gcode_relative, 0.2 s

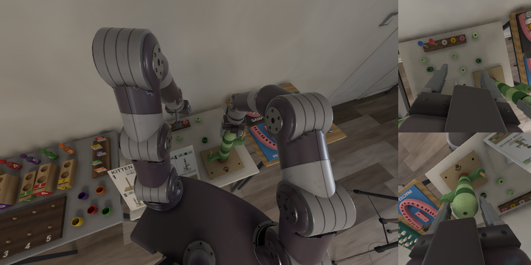R 427 57 330, 0 0 -100, -39 92 0, 69. L 413 317 382, 40 15 -90, 35 -94 0, 78. Base. Head 25 57. Camera 6 31 948, 50 23 -84, 42 -91 0

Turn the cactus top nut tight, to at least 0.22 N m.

T1 G91 G1 X-0.7 Y0.1 Z0.1 A0.1 B-0.3 C-0.1 S51.8
